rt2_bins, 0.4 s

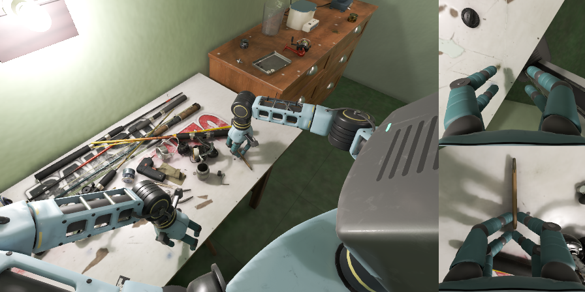R 546 -102 19, -4 -1 -100, -17 98 0, 2, tips 19 -5 130, 19 14 131, -19 6 131, -19 -6 131. L 289 186 53, -13 -21 -97, -53 -81 25, 48, tips 19 32 131, 19 -32 131, -19 -32 131, -19 32 131. Camera 60 190 734, 58 -25 -78, -36 -93 3

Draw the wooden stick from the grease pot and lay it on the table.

0 129 128 130 128 128 128 245 128 120 131 128 140 133 128 139 133 128 117 133 128 129 123 128 128 128 207 128 117 128 128 140 128 128 140 128 128 116 128
